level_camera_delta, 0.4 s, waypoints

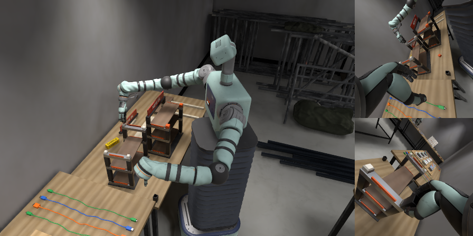R -338 1022 1398, 1 100 2, -22 2 -98, 20, tips 13 24 104, 18 56 105, 3 58 105. L -144 941 812, -1 100 0, 40 0 -91, 43, tips 12 -11 105, 18 -68 106, 3 -67 105. Base. Camera 1336, 1 59 81, 100 -1 0

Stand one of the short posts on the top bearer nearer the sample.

R497499489499500501486t502515496i499490497m500497499 L500500501500500499501t500501500i501500500m500499500 B500501500
